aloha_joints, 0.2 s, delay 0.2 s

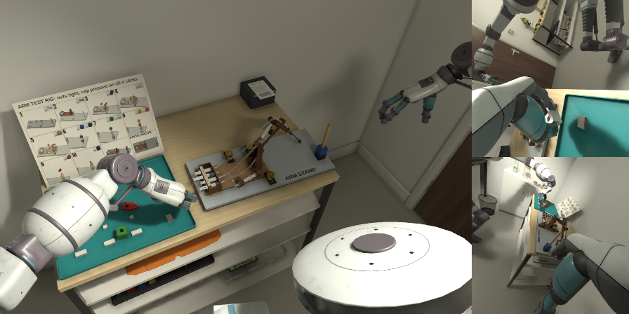R joints -22 127 52 65 149 -82 -83, 805 -449 222, 0 1 -100, 9 100 1, 119, tips 21 -14 152, 30 130 154, 6 130 155. L joints 132 82 -98 116 126 -58 -96, 622 327 83, 43 -16 -89, 34 94 0, 25, tips 21 -36 153, 33 -81 155, 9 -81 154. Torso joints 292. Base. Camera -36 240 1015, 66 -9 -75, -10 -99 4
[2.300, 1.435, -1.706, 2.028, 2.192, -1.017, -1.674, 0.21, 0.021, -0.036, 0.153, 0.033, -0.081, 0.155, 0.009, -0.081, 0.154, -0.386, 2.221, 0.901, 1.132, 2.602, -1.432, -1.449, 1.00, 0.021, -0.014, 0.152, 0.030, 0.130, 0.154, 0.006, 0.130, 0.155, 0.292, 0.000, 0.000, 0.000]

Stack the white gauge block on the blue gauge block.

[2.301, 1.393, -1.690, 2.045, 2.155, -0.981, -1.581, 0.09, 0.022, -0.049, 0.150, 0.033, -0.075, 0.153, 0.009, -0.076, 0.153, -0.389, 2.222, 0.902, 1.128, 2.603, -1.433, -1.452, 1.00, 0.021, -0.014, 0.152, 0.030, 0.130, 0.154, 0.006, 0.130, 0.155, 0.292, 0.000, 0.000, 0.000]
